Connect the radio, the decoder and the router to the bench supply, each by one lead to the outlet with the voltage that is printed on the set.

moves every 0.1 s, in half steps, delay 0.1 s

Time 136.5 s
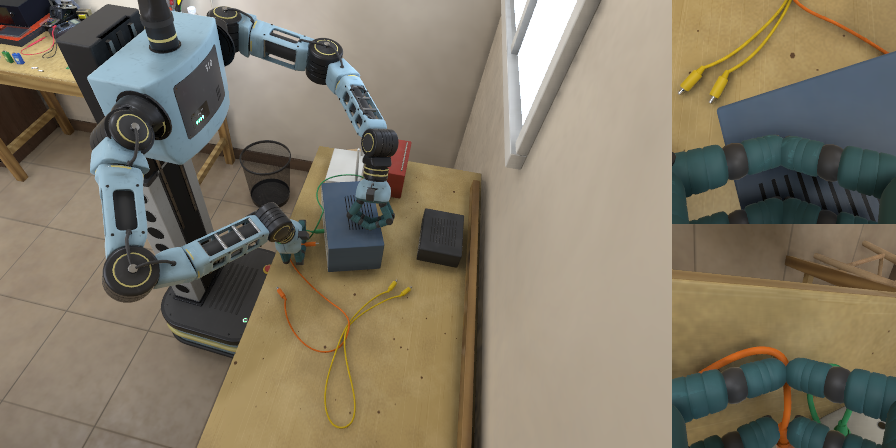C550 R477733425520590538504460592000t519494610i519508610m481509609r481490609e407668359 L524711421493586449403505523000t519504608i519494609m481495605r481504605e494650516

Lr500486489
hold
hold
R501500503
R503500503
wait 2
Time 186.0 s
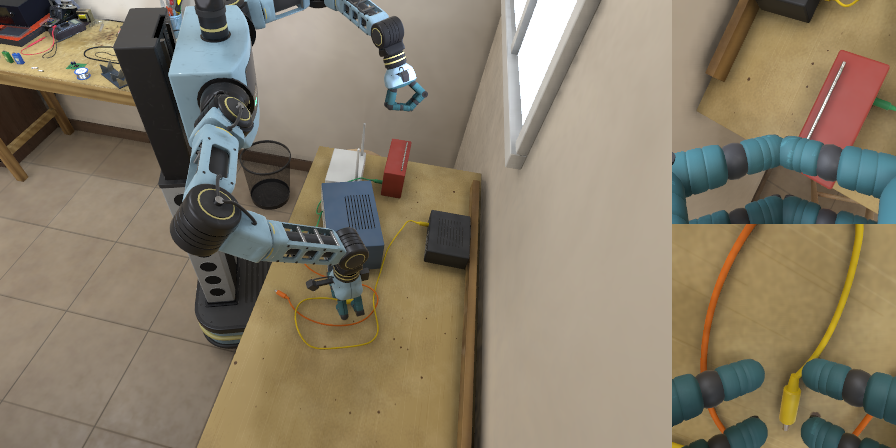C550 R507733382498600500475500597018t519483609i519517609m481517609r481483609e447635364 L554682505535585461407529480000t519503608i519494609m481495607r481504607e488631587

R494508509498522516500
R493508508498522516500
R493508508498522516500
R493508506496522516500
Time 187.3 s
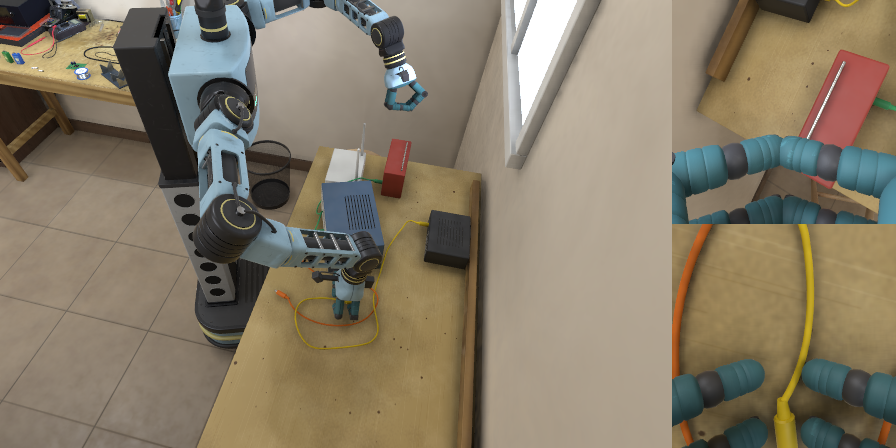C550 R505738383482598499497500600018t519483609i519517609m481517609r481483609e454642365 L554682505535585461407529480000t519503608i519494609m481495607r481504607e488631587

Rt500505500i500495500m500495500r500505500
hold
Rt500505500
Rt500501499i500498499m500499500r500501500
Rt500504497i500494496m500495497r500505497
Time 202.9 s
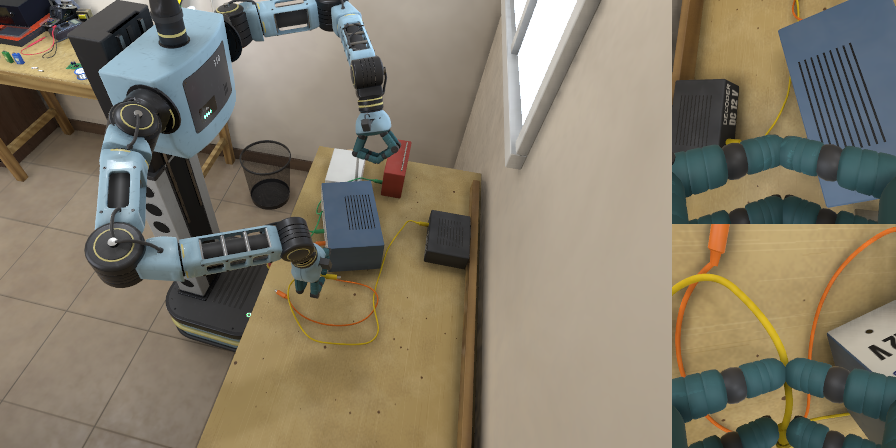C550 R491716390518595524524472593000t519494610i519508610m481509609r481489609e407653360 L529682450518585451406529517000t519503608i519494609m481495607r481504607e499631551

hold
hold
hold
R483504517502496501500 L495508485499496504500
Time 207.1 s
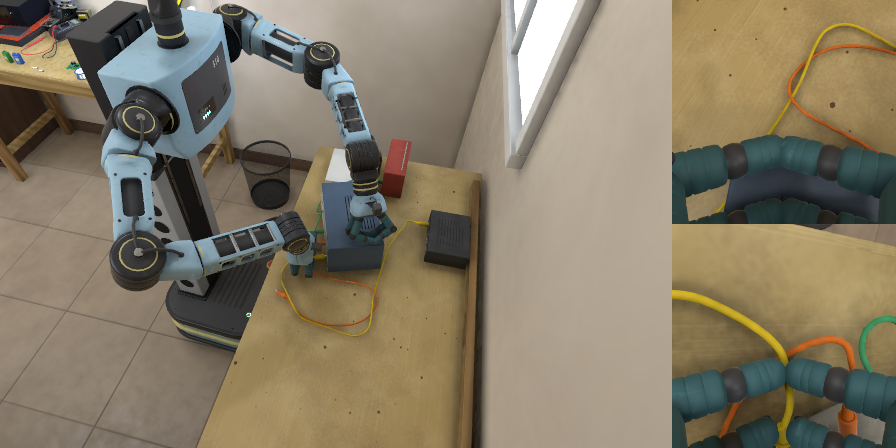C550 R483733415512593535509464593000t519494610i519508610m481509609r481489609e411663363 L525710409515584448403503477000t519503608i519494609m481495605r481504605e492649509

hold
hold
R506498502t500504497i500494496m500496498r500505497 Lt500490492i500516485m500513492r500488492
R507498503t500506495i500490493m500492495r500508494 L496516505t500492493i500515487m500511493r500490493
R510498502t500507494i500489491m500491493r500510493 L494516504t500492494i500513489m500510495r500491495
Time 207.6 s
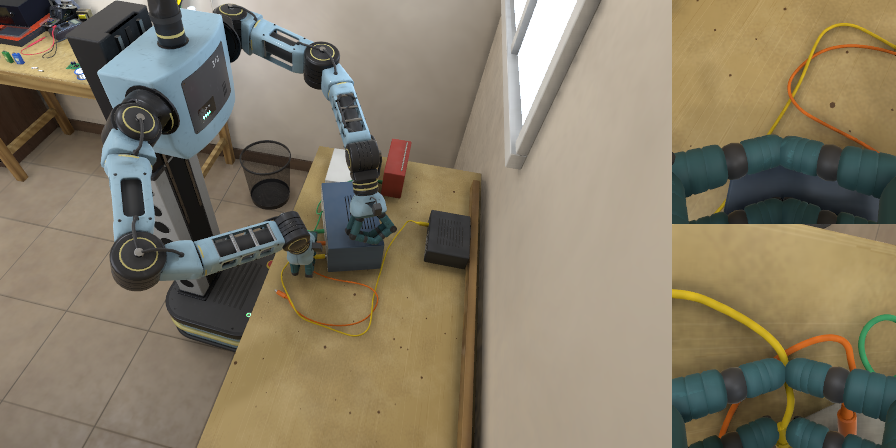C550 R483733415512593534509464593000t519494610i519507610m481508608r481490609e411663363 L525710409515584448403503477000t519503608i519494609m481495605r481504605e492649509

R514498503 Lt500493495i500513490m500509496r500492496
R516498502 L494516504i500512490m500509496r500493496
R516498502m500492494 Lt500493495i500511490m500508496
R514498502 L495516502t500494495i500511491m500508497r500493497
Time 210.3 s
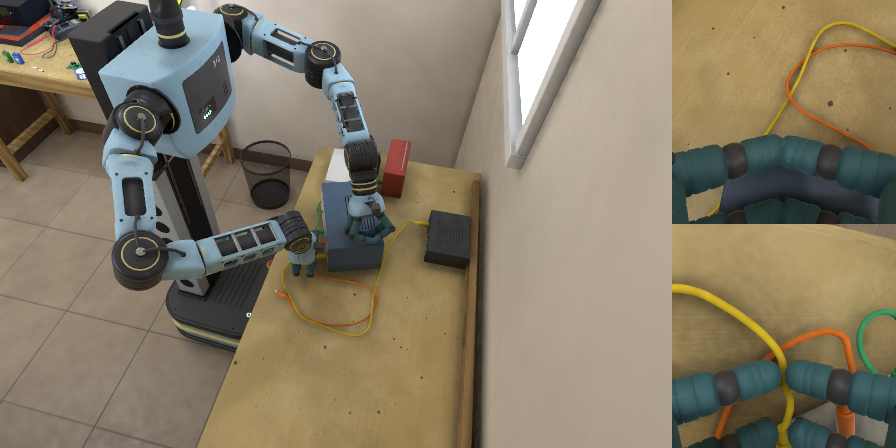C550 R484732415511593535509464593009t519487609i519512608m481513608r481487609e411663363 L524710409515584448403503477000t519503608i519494610m481495605r481504605e493649509

Rt500495501i500506501m500505501r500495501
Rt500499500i500502500r500498500
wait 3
R498492499 L497508503
R496482499 L497498503
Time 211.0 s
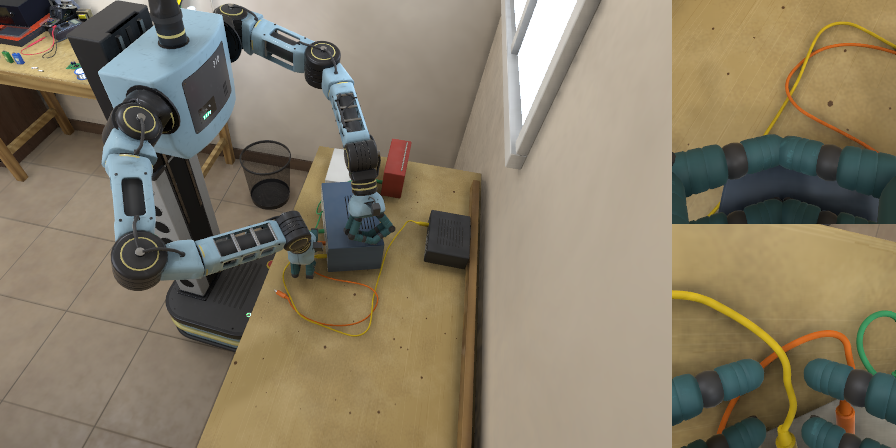C550 R484732415512593535509464593019t519482609i519518609m481517609r481482609e411663363 L524710409515584448403503477000t519503608i519494610m481495605r481504605e493649509

R495466496 L497484503
R496452494e495474491 L497468501
R496436490 L497452501
R495430491 L497448503m500515487r500485487
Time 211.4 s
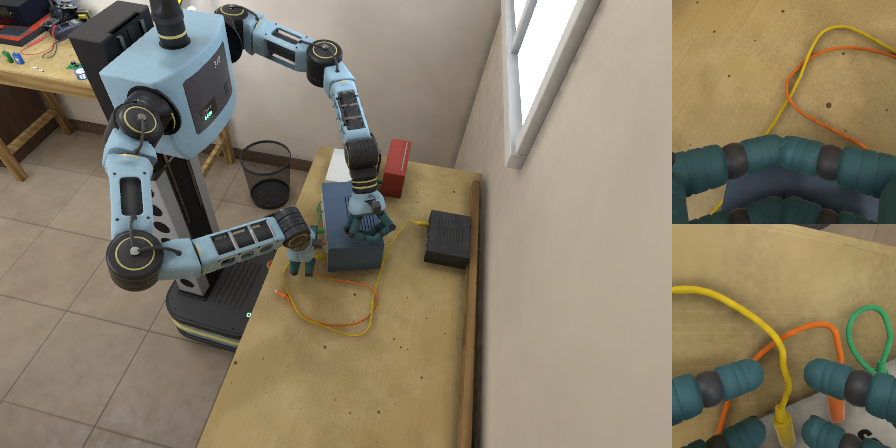C550 R483724413512593534509465593019t519482609i519518609m481517609r481482609e410659362 L524706409515584448403503476000t519503608i519494610m481495607r481505607e493647510

R494446493 L499462504m500515486
L497480503
R498490499 L499492502
hold
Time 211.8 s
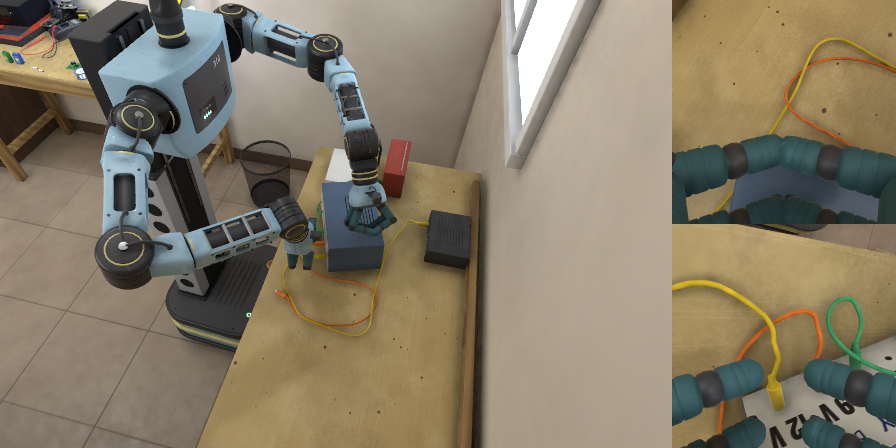C550 R483719412512593534509464593019t519482609i519518609m481517609r481482609e408656361 L524702409515584448403503476000t519503608i519494610m481495607r481505607e494645511

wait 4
R499500504
hold
hold
R487502495492486493500
R476504484483470484500
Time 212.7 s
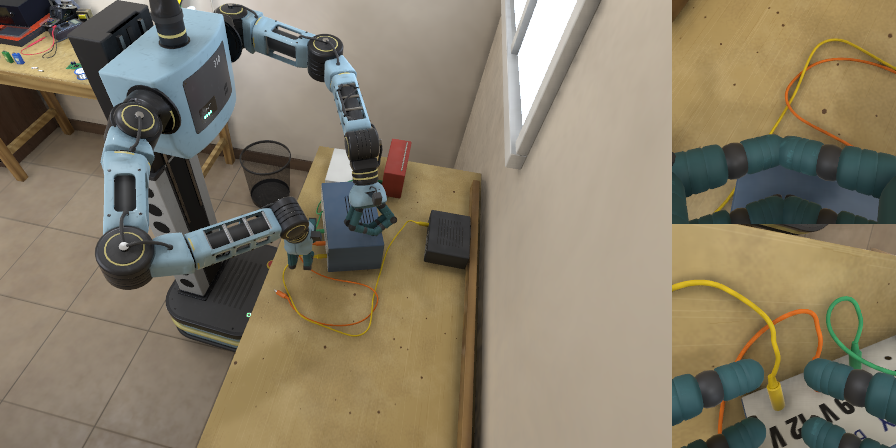C550 R483719412512593534507465593019t519482609i519518609m481517609r481482609e408656361 L524702409515584447403503476000t519503608i519494610m481495607r481505607e494645511

R463508470470448473500
R453510457460428467500
R447510451452414464500
R446508446445404465500
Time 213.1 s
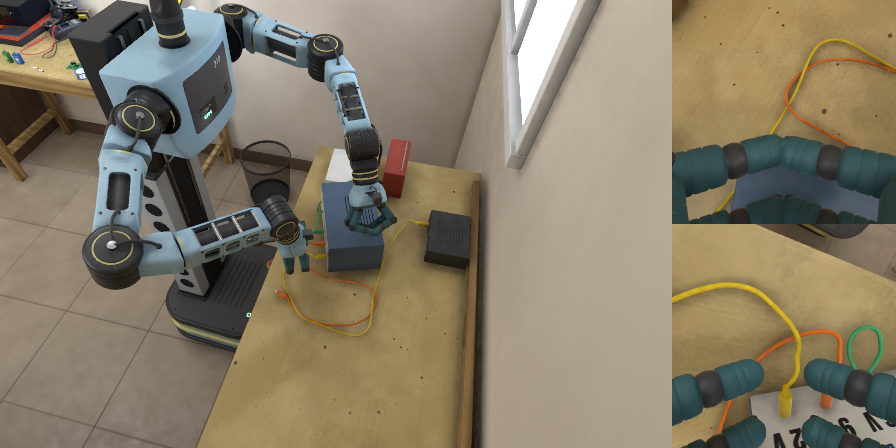C550 R477721407517596523477481595019t519482609i519518609m481517609r481482609e400652359 L524702409515584447403503477000t519503608i519494610m481495607r481505607e494645511

R453508446444398473500
R460506449445394480500
R472506452450390491500
R484506455453388498500
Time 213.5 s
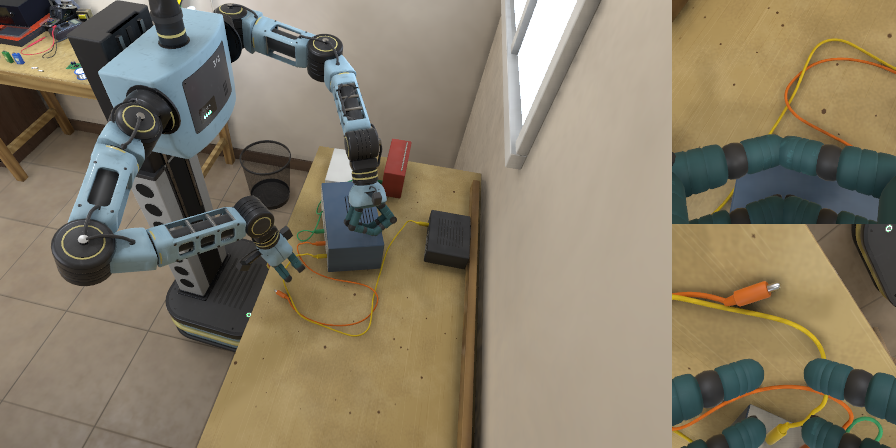C550 R470722398524597506428514568019t519482609i519518609m481517609r481482609e392648358 L524702409515584447403503476000t519503608i519494610m481495607r481505607e494645511

R495508459458384507500
R506510464465384512500
R512512470471382519500
R515512474475382520500
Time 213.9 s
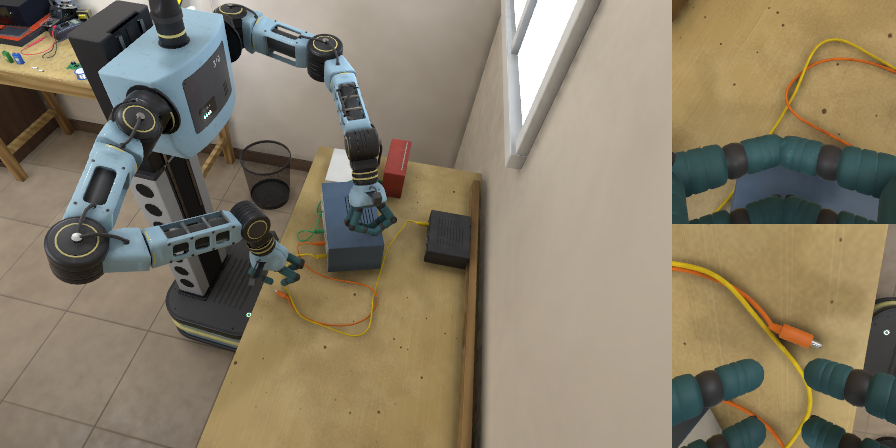C550 R469724391520598498402520506019t519482609i519518609m481517609r481482609e393649358 L524702409515584447403503476000t519503608i519494610m481495607r481505607e494645511

R515518480481384520500e542514502
R513522484487388521500
R512530487492396520500
R509532493496406520500
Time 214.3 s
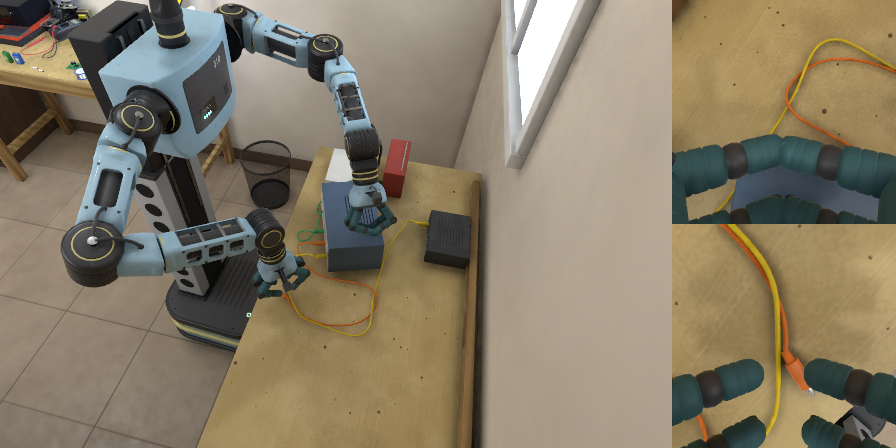C550 R472727387509600498417507445019t519482609i519518609m481517609r481482609e400651359 L524702409515584447403503476000t519503608i519494610m481495607r481505607e494645511

R508532497500422515500
R504526500502440512500
R502518501501462507500
R499508502
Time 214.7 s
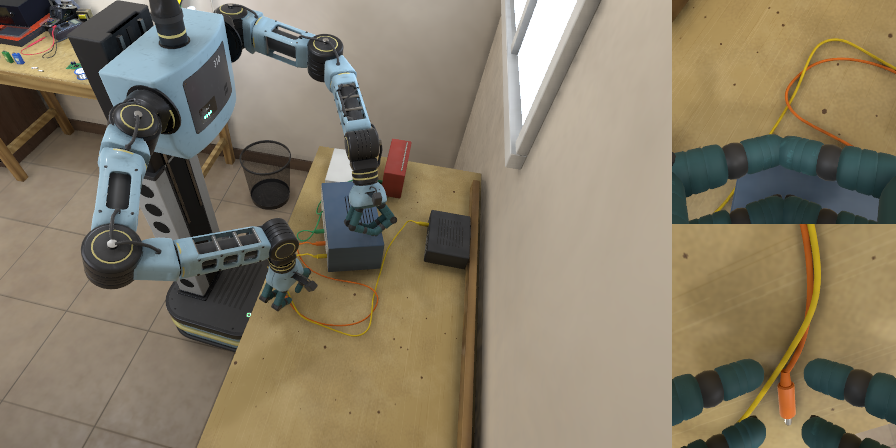C550 R473732386501600500447501415019t519482609i519518609m481517609r481482609e404654359 L524702409515584447403503476000t519503608i519494610m481495607r481505607e494645511

hold
hold
hold
R499498504496510499500i500499500m500499500r500501500
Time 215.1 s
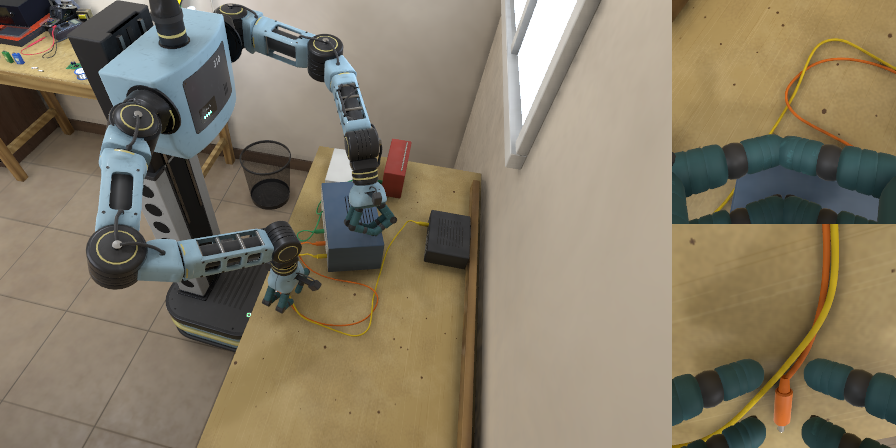C550 R473733386500600500452500412019t519482609i519518609m481517609r481482609e405654360 L524702409515584447403503476000t519503608i519494610m481495607r481505607e494645511

R498498506491520496500t500502498i500496498m500497498r500504498
R496498509485532494500t500501500i500499500m500499500r500501500
R497496514480540492500t500503499i500497498m500497498r500503498
R496496516478546489500t500499501i500500501m500500501r500500501
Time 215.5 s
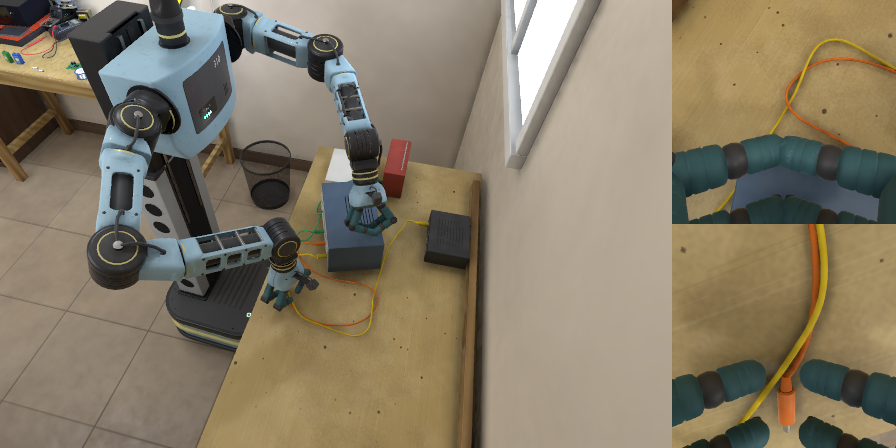C550 R473733387502600494440496420015t519484609i519516608m481516608r481484608e405655360 L524702409515584447403503476000t519503608i519494610m481495607r481505607e494645511

R494496515477548488500t500501499i500497499m500497499r500503499
R493496517477548487500t500500501i500500501m500500501r500500501
R493496517478548485500i500501501
R493496517479548483500m500501501
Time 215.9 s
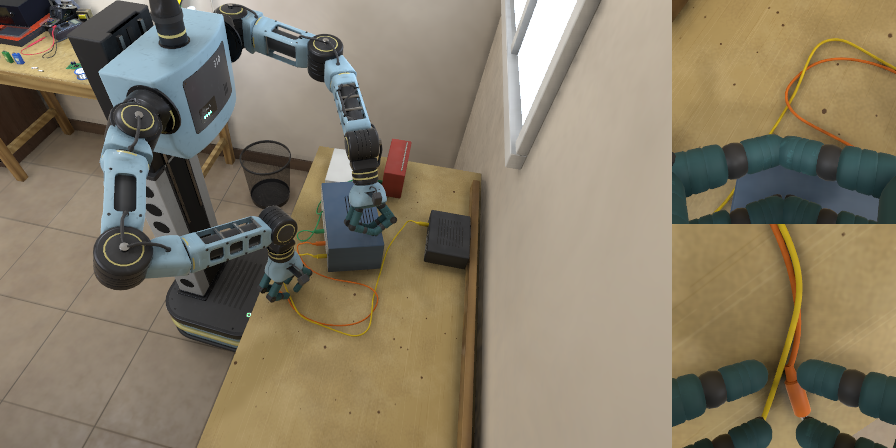C550 R472732389506597478418492443014t519484609i519515609m481515609r481485609e407657360 L524702409515584447403503476000t519503608i519494610m481495607r481505607e494645511

R493496517480548481500
R493496519480546479500
R493498519480544479500
R495508517485534483500
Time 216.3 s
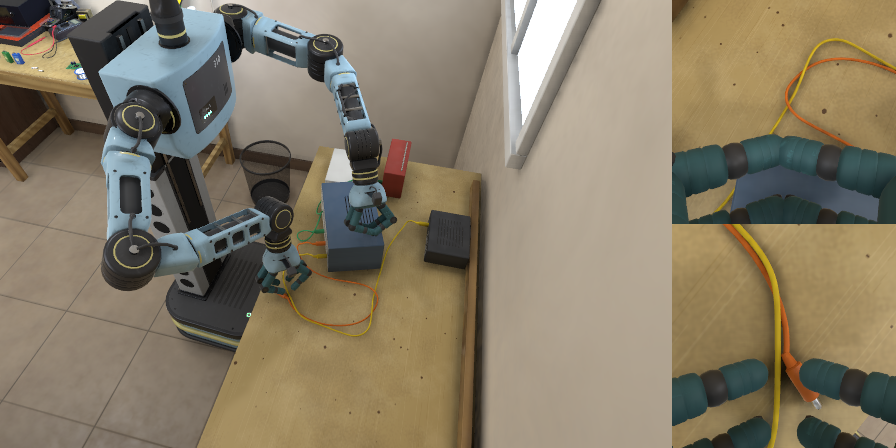C550 R471732391509594466406497466015t519484609i519516609m481515609r481485609e409660362 L524702409515584447403503476000t519503608i519494610m481495607r481505607e494645511

R496522511488524487500
R497528507494514493500
R497528503
R497518503
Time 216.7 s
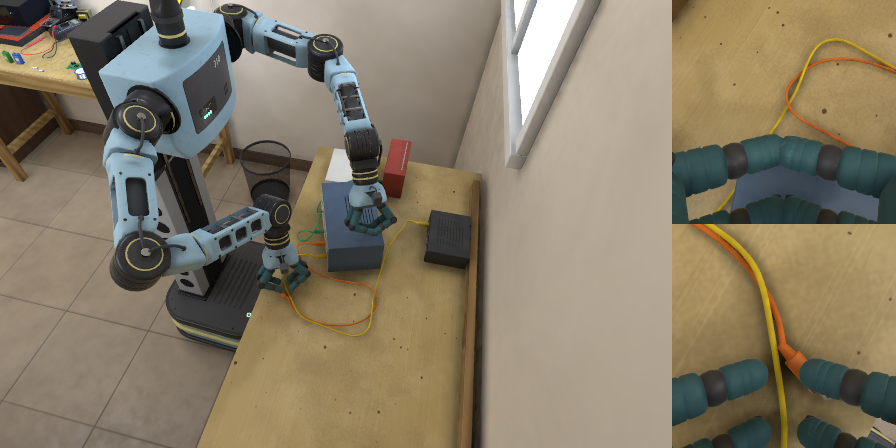C550 R471736392510592462403500474015t519484609i519516609m481515609r481485609e411663363 L524702409515584447403503476000t519503608i519494610m481495607r481505607e494645511

R499510504
hold
Rm500501501
Rr500499501
hold
Rt500505500i500495500m500496501r500504501
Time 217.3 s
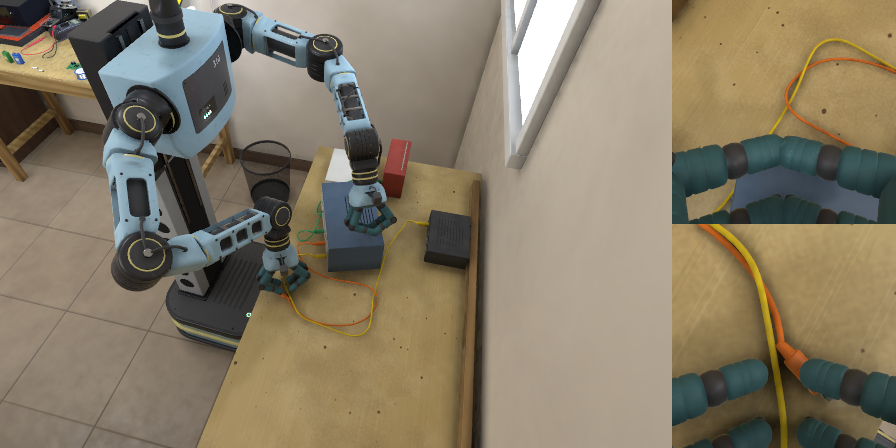C550 R471737392510592462403500474015t519484609i519516609m481515608r481485608e411664364 L524702409515584447403503476000t519503608i519494610m481495607r481505607e494645511

hold
Rt500505500i500495500m500496501r500504501
Rt500505500i500495500m500496501r500504501
Rt500505500i500495500m500496501r500504501
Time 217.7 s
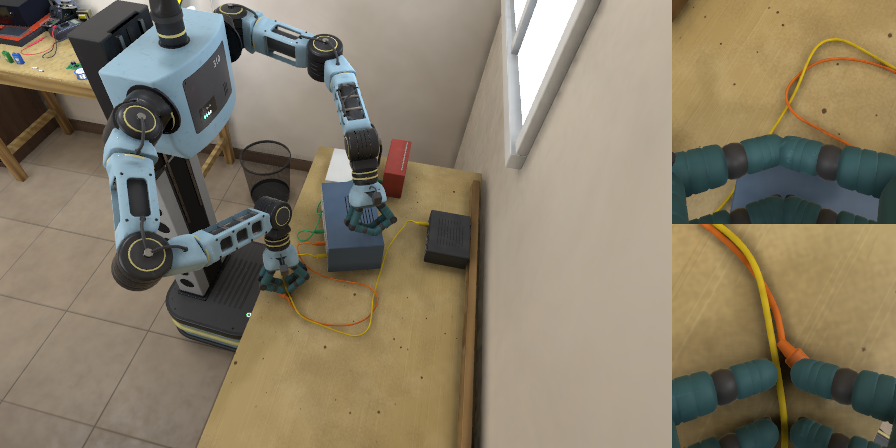C550 R471737392510592462403500474003t519491610i519510609m481510608r481490608e411664364 L524702409515584447403503476000t519503608i519494610m481495607r481505607e494645511

Rt500505500i500495500m500496501r500504501
Ri500496499m500496501r500504501
Rt500502498m500499500r500501500
Rt500506495i500491493m500493495r500507495
Rt500510491i500485487m500487489r500513489
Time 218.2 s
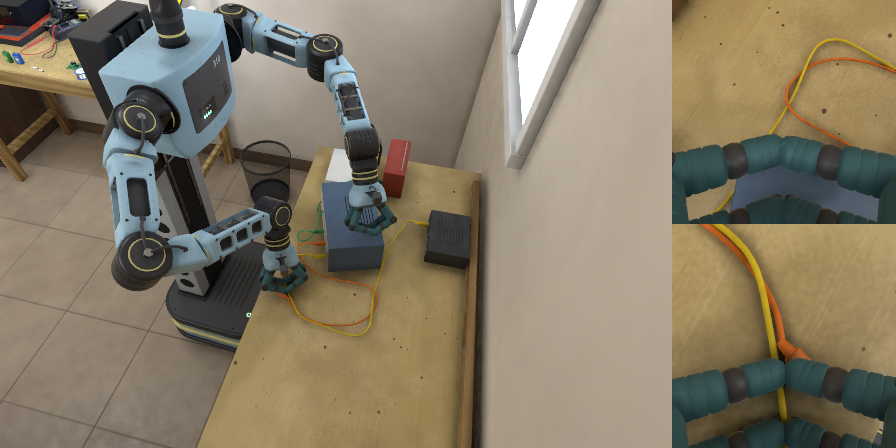C550 R471737392510592462403500474000t519495609i519506609m481506607r481494607e411664364 L524702409515584447403503476000t519503608i519494610m481495607r481505607e494645511

Rt500513489i500482482m500484485r500516485
Rm500484486
Rt500511490r500516486
hold
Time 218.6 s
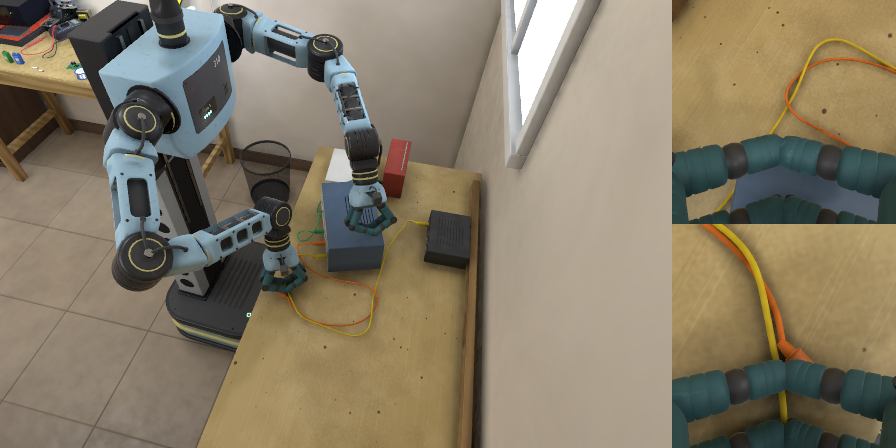C550 R471737392510592462403500474000t519496608i519505608m481505607r481495607e411664364 L524702409515584447403503476000t519503608i519494610m481495607r481505607e494645511

hold
R497488501
R499476504500496500500
R501466509504490501500
R501462520507482503500r500516485
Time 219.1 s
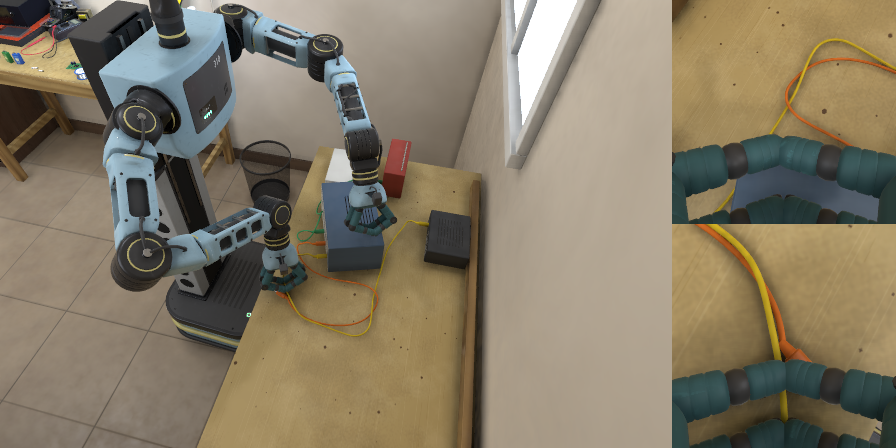C550 R471734392511592463404500473000t519496608i519505608m481505608r481495608e411663363 L524702409515584447403503476000t519503608i519494610m481495607r481505607e494645511

R500464526511474504500m500484485e497476492
R500466532513470505500
R500470537513466505500
R500476543512462507500
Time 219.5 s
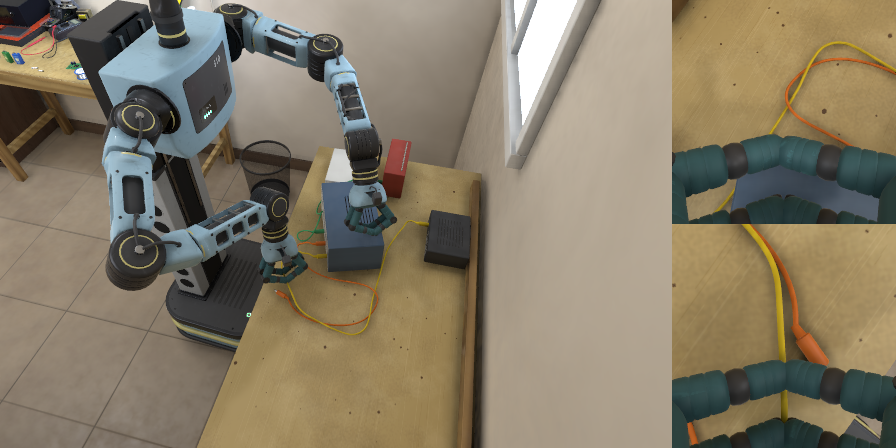C550 R471729397513595471409500458000t519496608i519505608m481505608r481495608e410659362 L524702409515584447403503476000t519503608i519494610m481495607r481505607e494645511

R498484547512460507500
R498492549510460506500
R494506552507460505500
R491520550506462502500
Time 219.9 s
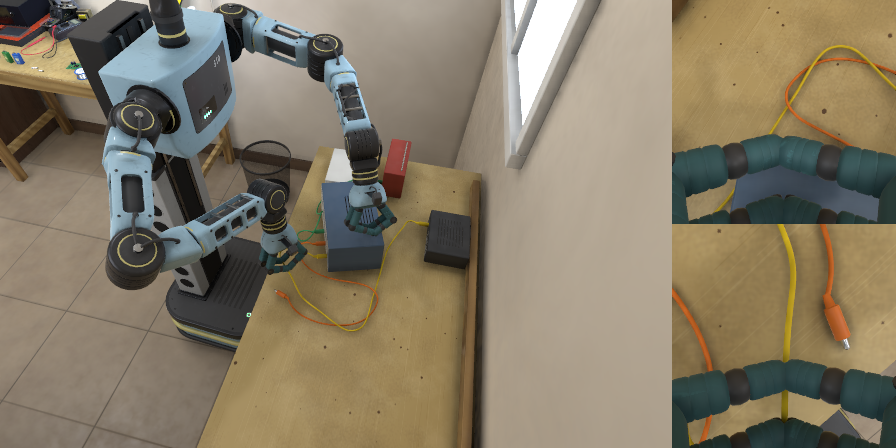C550 R471728405516597480422499437000t519496608i519505608m481505608r481495608e411659362 L524702409515584447403503476000t519503608i519494610m481495607r481505607e494645511

R489532549504464501500
R489536543502470501500
R492528531500478500500
hold
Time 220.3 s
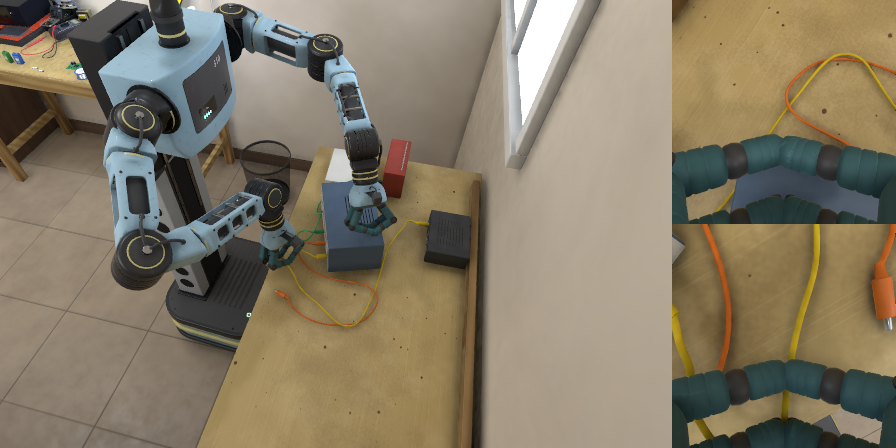C550 R470733412518597484434500425000t519496608i519505608m481505608r481495608e413662363 L524702409515584447403503476000t519503608i519494610m481495607r481505607e494645511

R497504507
hold
hold
hold
R493500517500504500500
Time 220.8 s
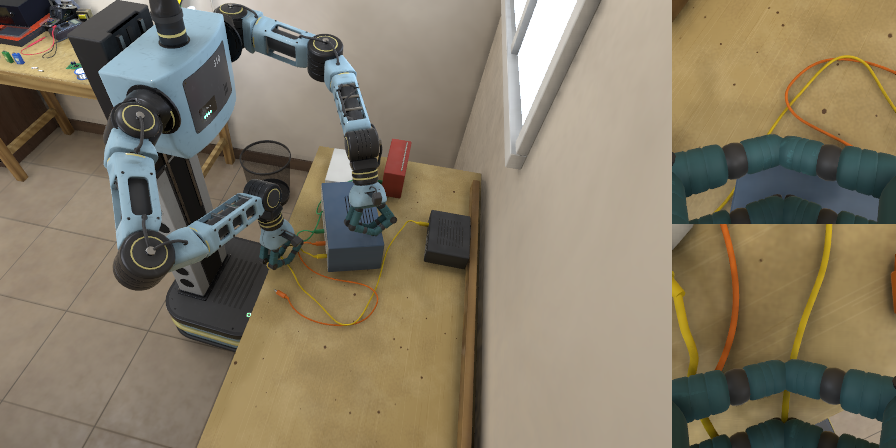C550 R469733412519597484434500424000t519496608i519505608m481505608r481495608e413662363 L524702409515584447403503476000t519503608i519494610m481495607r481505607e494645511

R489502528500508500500
R486508535500512500500
R487514532500512500500
R491512522
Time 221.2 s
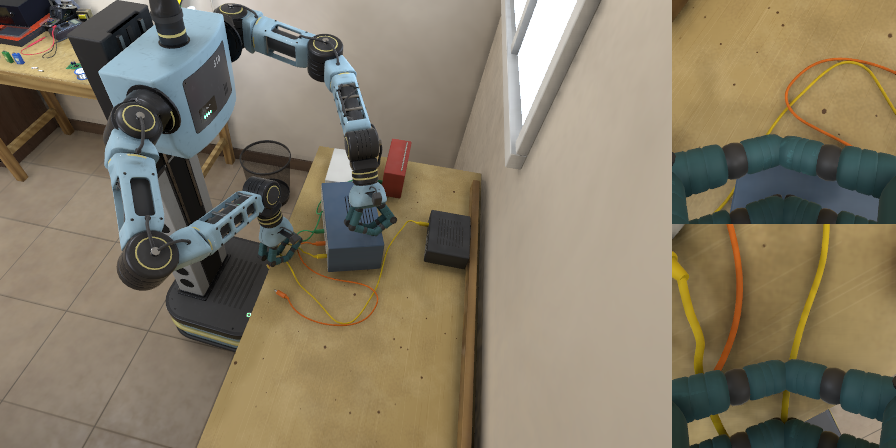C550 R468734416518597483431500427000t519496608i519505608m481505608r481495608e415665365 L524702409515584447403503476000t519503608i519494610m481495607r481505607e494645511

hold
hold
hold
Ri500483484
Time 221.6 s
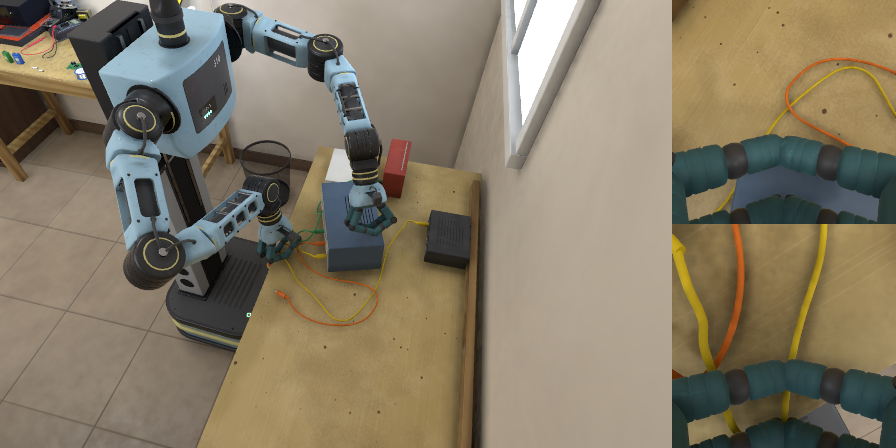C550 R467736418517597483429500429000t519496608i519505608m481505608r481495608e416666366 L524702409515584447403503476000t519503608i519494610m481495607r481505607e494645511

Rt500506494i500489489m500490490r500510490
Rt500495499i500501497m500502498r500498498
Rt500489501i500510500m500511501r500489501
Rt500489502i500511502m500512502r500488502
Ri500509502m500509502r500491502
Ri500505501
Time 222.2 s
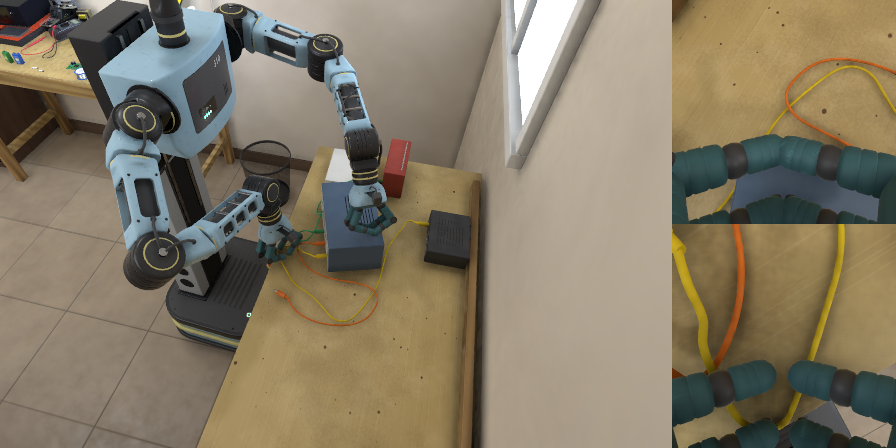C550 R467736418517597483429500429014t519484609i519515609m481516609r481484609e416666366 L524702409515584447403503476000t519503608i519494610m481495607r481505607e494645511

hold
Rt500499500
hold
R497494501
R498478499
R501460492
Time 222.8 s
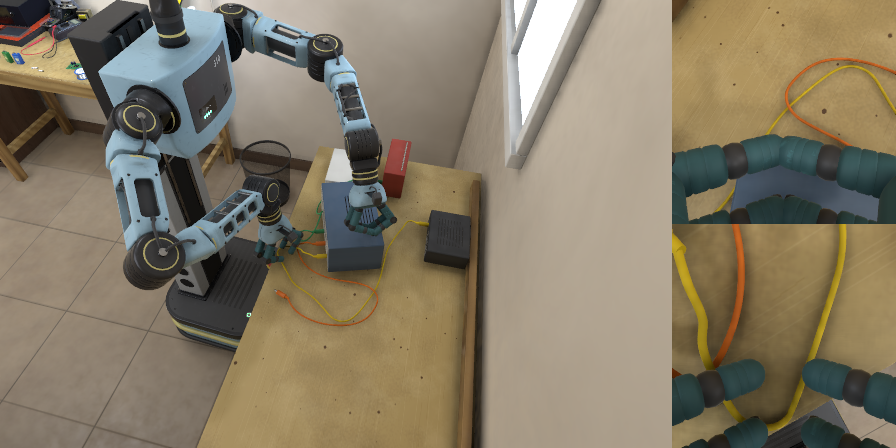C550 R467735418517597483429500429018t519483609i519517609m481517609r481483609e415666366 L524702409515584447403503476000t519503608i519494610m481495607r481505607e494645511

R506452470505494504500
R510460442510488508500
R517476410516480515500
R522494386519476518500
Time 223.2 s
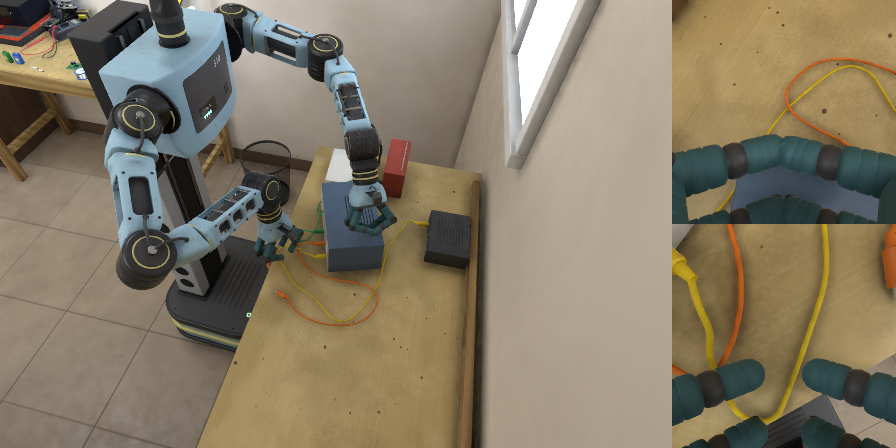C550 R468729412515598487432500426018t519483609i519517609m481517609r481483609e410659362 L524702409515584447403503476000t519503608i519494610m481495607r481505607e494645511

R522508380518476520500
R522518386516478519500
R516522407510480517500
R512522427507484514500
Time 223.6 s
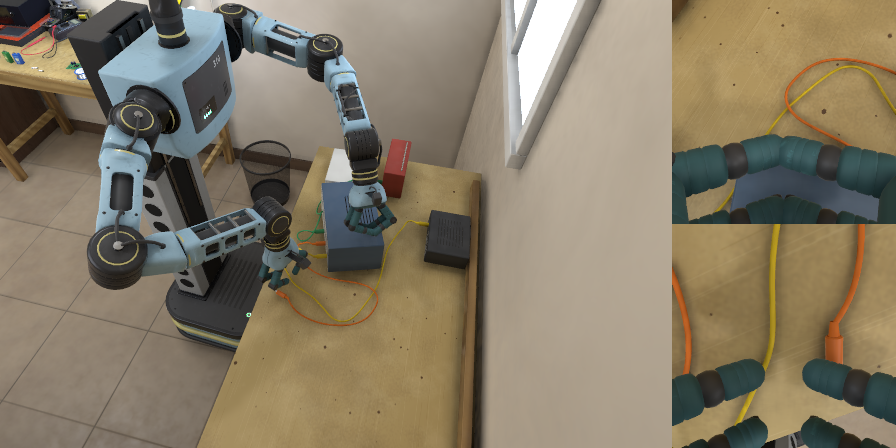C550 R472731392504600499443501418018t519483609i519517609m481517609r481483609e404654360 L524702409515584447403503476000t519503608i519494610m481495607r481505607e494645511

R506514457
R502508479
hold
hold
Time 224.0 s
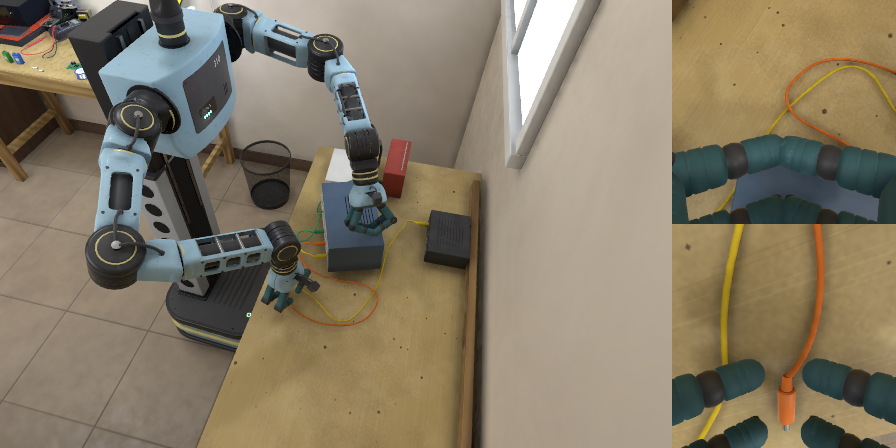C550 R473733386500600501447501415018t519483609i519517609m481517609r481483609e404654360 L524702409515584447403503476000t519503608i519494610m481495607r481505607e494645511

hold
R497506501498510499500
R496512499498518499500
R496518499498526499500
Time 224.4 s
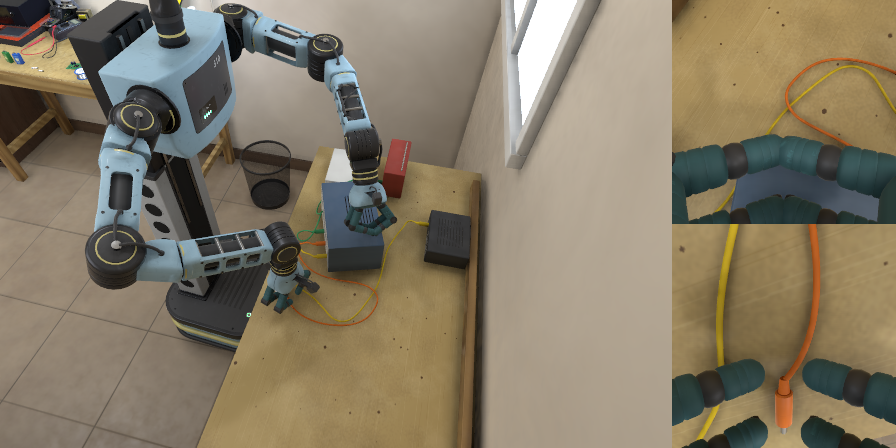C550 R472734385500600500442500418018t519483609i519517609m481517609r481483609e404654360 L524702409515584447403503476000t519503608i519494610m481495607r481505607e494645511

R496520499499528497500
R496522499499524497500
R496524500
R497518501498508499500
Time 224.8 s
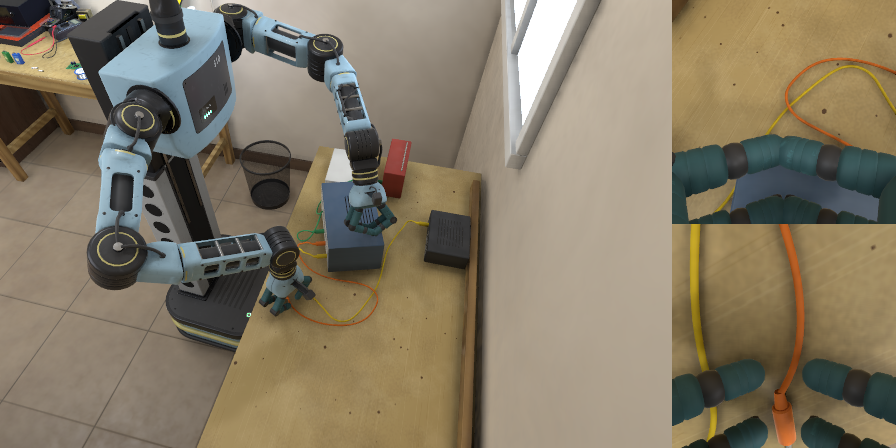C550 R472738385501600499433500426018t519483609i519517609m481517609r481483609e404656360 L524702409515584447403503476000t519503608i519494610m481495607r481505607e494645511

hold
R499502502
hold
Rm500500501
hold
Rt500505500i500495500m500496501r500504501
hold
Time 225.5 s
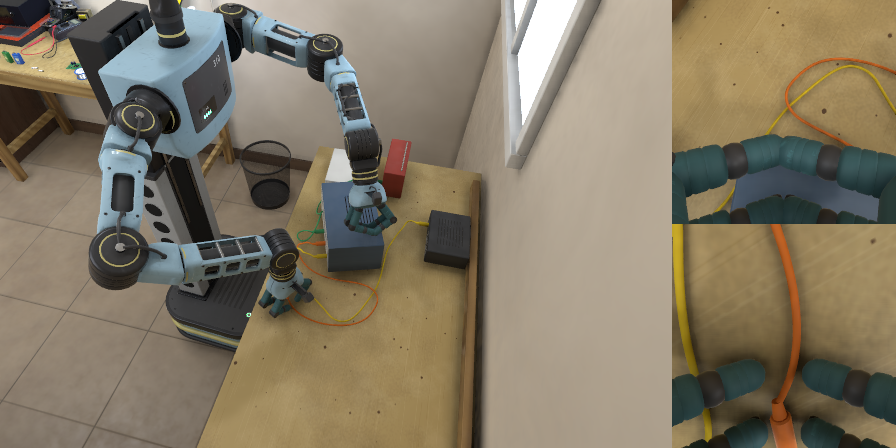C550 R472739385501600499432500427018t519483609i519517609m481517609r481483609e405656360 L524702409515584447403503476000t519503608i519494610m481495607r481505607e494645511

Rt500505500i500495500m500496500r500504500
Rt500502498i500496498m500496498r500504498
Rt500507495i500490493m500490493r500510493
Rt500508494i500487490m500487491r500514491
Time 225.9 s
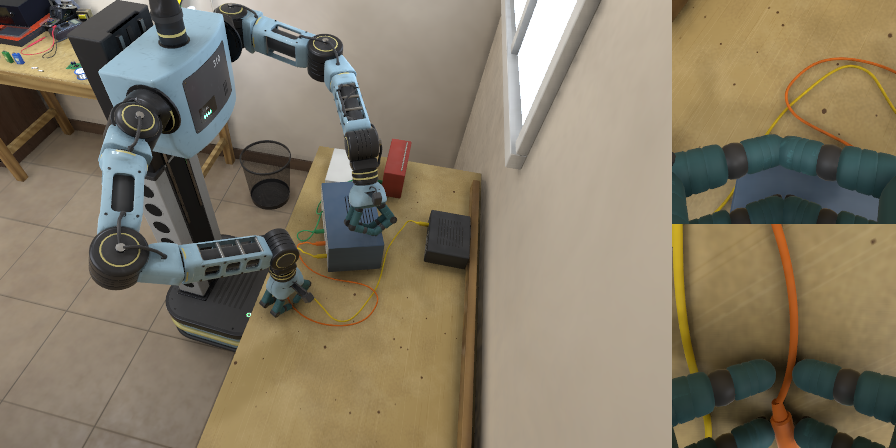C550 R472739385501600499432500427006t519489608i519511608m481512608r481488608e405656360 L524702409515584447403503476000t519503608i519494610m481495607r481505607e494645511

Rt500505497i500491494m500490494r500510494
Rt500496504i500505504m500500502r500500502
Rt500495505i500507506m500501503
Rt500495504i500507505r500500502
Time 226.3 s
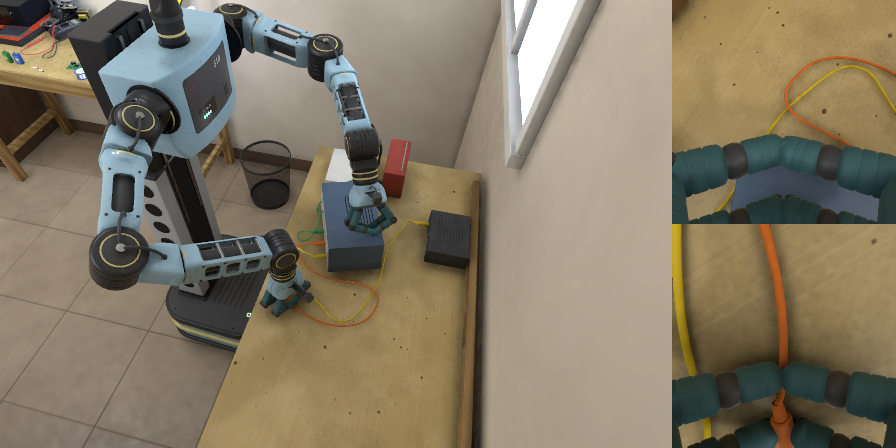C550 R472739385501600499432500427004t519490609i519510608m481512609r481488609e405656360 L524702409515584447403503476000t519503608i519494610m481495607r481505607e494645511

Rt500498501i500504502
Ri500501500m500499501r500501501
hold
R499498502t500501499
R499492502i500499500
R499486502
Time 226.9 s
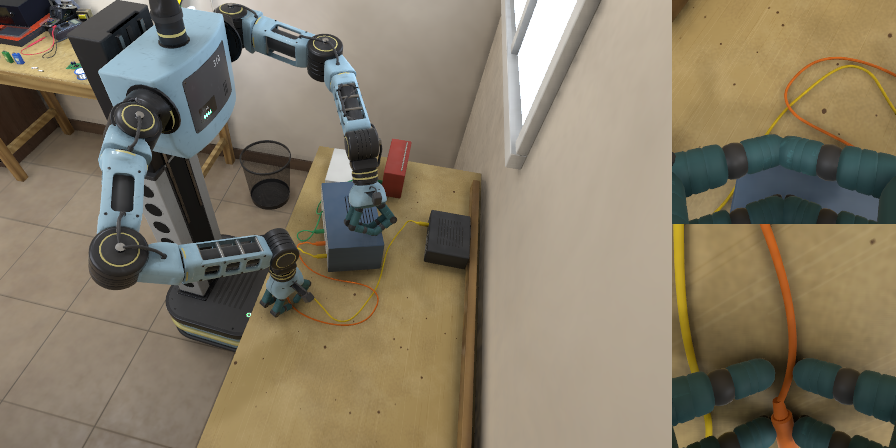C550 R472739385501600499432500427008t519488609i519512610m481512610r481488610e405656360 L524702409515584447403503476000t519503608i519494610m481495607r481505607e494645511

R499480502498510499500i500499499m500498500r500502500
R501478503497522501500
R503480503496540500500m500498499r500502499
R506484502495554502500r500502498e516500502
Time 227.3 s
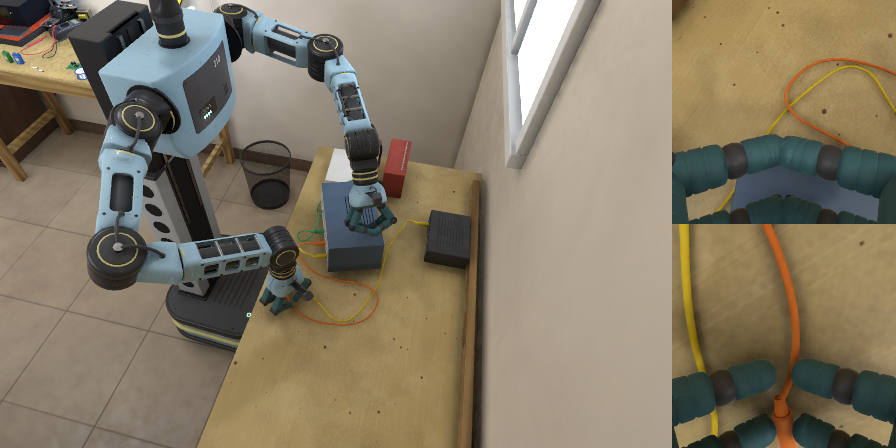C550 R472736385501600498427500431007t519489609i519511609m481512611r481488611e404655360 L524702409515584447403503476000t519503608i519494610m481495607r481505607e494645511

R507486503493566501500m500497498e518502503
R507488503493572501500e520504504
R506490507493574501500m500497497r500502498e520504504
R504494506491572501500
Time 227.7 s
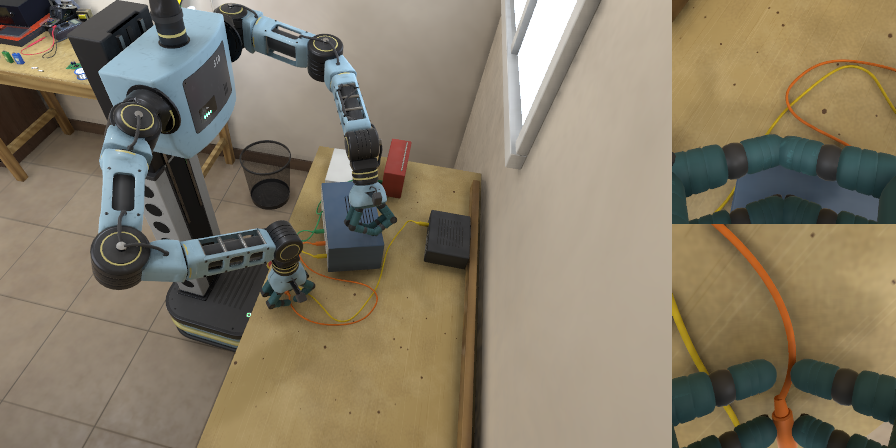C550 R474734385499600495408497462006t519489609i519511609m481512610r481488610e407656360 L524702409515584447403503476000t519503608i519494610m481495607r481505607e494645511

R503498508491568501500r500503498
R503500508490566498500
R504500510490566498500
R504500510490566498500m500497497
